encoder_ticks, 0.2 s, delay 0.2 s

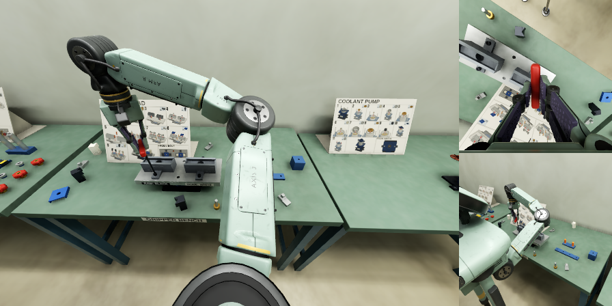R joints 12 111 -71 90 -69 108 -125, 623 298 236, 1 0 -100, -50 87 0, 15. Torso joints 621. Base. Head 1 41. Camera 240 2 539, 76 2 -65, 2 -100 0
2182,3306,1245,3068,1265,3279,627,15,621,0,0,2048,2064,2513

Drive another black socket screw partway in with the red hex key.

2180,3309,1247,3059,1269,3285,624,0,620,0,0,2048,2065,2513
